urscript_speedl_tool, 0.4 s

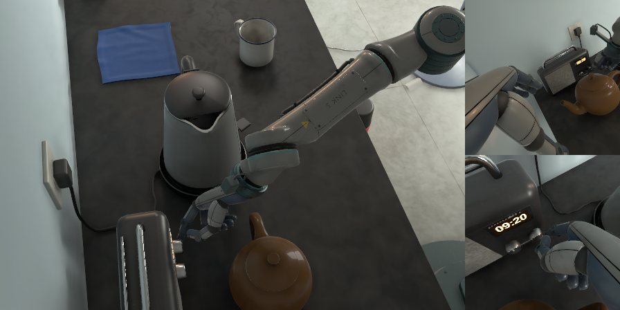R -40 868 415, -7 73 -68, -75 41 52, 0, tips 33 78 94, 29 110 116, 5 29 74, -8 26 69, -19 28 64. L 219 695 211, -28 92 26, 96 27 8, 93, tips 15 10 122, 21 -103 119, 4 -105 123, -13 -106 119, -28 -102 98. Camera 935, 0 82 58, 100 0 0

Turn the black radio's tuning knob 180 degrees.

speedl(in_tool([-0.006, 0.012, -0.019, 0.00, 0.00, 0.00]), a=5) # right
rq_move(255) # right
set_thumb([0.000, 0.000, 0.000]) # right
set_index([-0.003, 0.008, -0.002]) # right
set_middle([0.000, 0.000, 0.000]) # right
set_ring([0.000, 0.000, 0.000]) # right
set_little([0.000, 0.000, 0.000]) # right
speedl(in_tool([0.000, 0.000, 0.000, 0.00, 0.00, 0.00]), a=5) # left
rq_move(0) # left
set_thumb([0.000, 0.000, 0.000]) # left
set_index([0.000, 0.000, 0.000]) # left
set_middle([0.000, 0.000, 0.000]) # left
set_ring([0.000, 0.000, 0.000]) # left
set_little([0.000, 0.000, 0.000]) # left
